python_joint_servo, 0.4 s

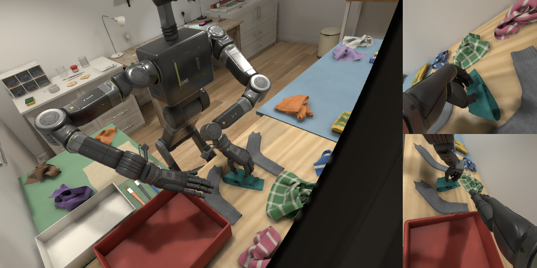R joints 40 90 -56 112 109 -41 -42, 371 -360 958, 4 4 -100, 64 77 5, 28, tips 56 104 74, 26 141 100, 4 153 102, -17 145 97, -40 123 85. L joints 61 -5 -96 85 24 -100 111, 411 -107 854, 6 2 -100, -94 -33 -6, 25, tips 15 -27 124, 21 -67 125, 4 -68 125, -13 -68 122, -27 -70 109. Torso joints 357. Base. Camera 843 -561 1619, -63 44 -64, 68 72 -17
right.servo_j([0.695, 1.566, -0.981, 1.957, 1.909, -0.709, -0.731])
right.gripper.move(0.028)
right.move_thumb(0.056, 0.104, 0.074)
right.move_index(0.026, 0.141, 0.100)
right.move_middle(0.004, 0.153, 0.102)
right.move_ring(-0.017, 0.145, 0.097)
right.move_little(-0.040, 0.123, 0.085)
left.servo_j([1.071, -0.095, -1.676, 1.481, 0.413, -1.750, 1.934])
left.gripper.move(0.025)
left.move_thumb(0.015, -0.027, 0.124)
left.move_index(0.021, -0.067, 0.125)
left.move_middle(0.004, -0.068, 0.125)
left.move_ring(-0.013, -0.068, 0.122)
left.move_little(-0.027, -0.070, 0.109)
torso.move(0.357)
base.move(0.000, 0.000, 0.000)

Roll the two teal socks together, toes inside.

right.servo_j([0.696, 1.566, -0.980, 1.958, 1.907, -0.710, -0.729])
right.move_thumb(0.057, 0.104, 0.074)
right.move_index(0.026, 0.144, 0.096)
left.servo_j([0.973, -0.141, -1.739, 1.506, 0.152, -1.854, 1.936])
left.move_ring(-0.012, -0.067, 0.122)
